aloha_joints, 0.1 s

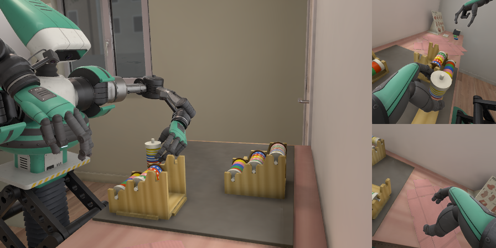R joints 104 95 -68 132 -91 77 -133, 410 -298 1090, 1 18 -98, 100 -7 0, 65, tips 15 7 124, 23 87 125, 6 87 125, -10 40 66, -22 39 59. L joints 93 77 -97 121 138 -45 -12, 369 110 958, -48 -55 -69, -72 69 -5, 63, tips 15 -8 125, 23 -86 126, 6 -86 125, -10 -40 66, -22 -39 60. Torso joints 228. Base. Camera 878 -763 1260, -41 89 -20, 91 41 -4
[1.628, 1.350, -1.691, 2.110, 2.401, -0.785, -0.209, 0.66, 0.015, -0.008, 0.125, 0.023, -0.086, 0.126, 0.006, -0.086, 0.125, -0.010, -0.040, 0.066, -0.022, -0.039, 0.060, 1.807, 1.658, -1.186, 2.304, -1.581, 1.345, -2.329, 0.68, 0.015, 0.007, 0.124, 0.023, 0.087, 0.125, 0.006, 0.087, 0.125, -0.010, 0.040, 0.066, -0.022, 0.039, 0.059, 0.228, 0.000, 0.000, 0.000]

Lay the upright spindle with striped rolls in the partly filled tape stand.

[1.644, 1.356, -1.794, 2.076, 2.567, -0.743, -0.285, 0.66, 0.015, -0.008, 0.125, 0.023, -0.086, 0.126, 0.006, -0.086, 0.125, -0.010, -0.040, 0.066, -0.022, -0.039, 0.060, 1.811, 1.657, -1.182, 2.303, -1.577, 1.350, -2.330, 0.67, 0.015, 0.007, 0.124, 0.023, 0.087, 0.125, 0.006, 0.087, 0.125, -0.010, 0.040, 0.065, -0.021, 0.040, 0.059, 0.227, 0.000, 0.000, 0.000]
